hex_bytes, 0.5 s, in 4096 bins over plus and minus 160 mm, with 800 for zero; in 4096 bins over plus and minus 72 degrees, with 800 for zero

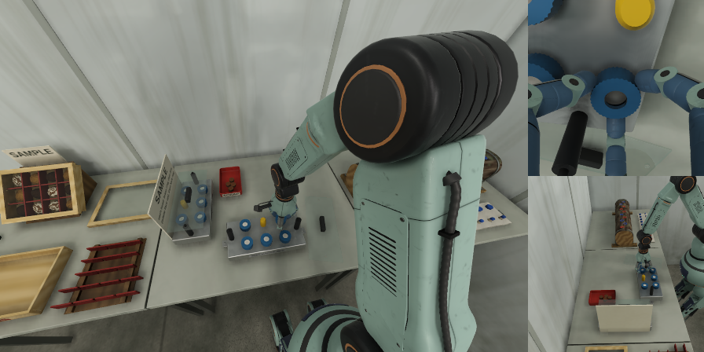R 65 631 339, 0 100 0, 19 0 98, 38, tips 0 -27 146, 24 13 146, -23 13 146. Base. Camera 1519, 0 75 66, 100 0 0

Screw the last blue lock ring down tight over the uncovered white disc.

87687F7646F78027EAB258007DF80181B80D8007E380A801800800800
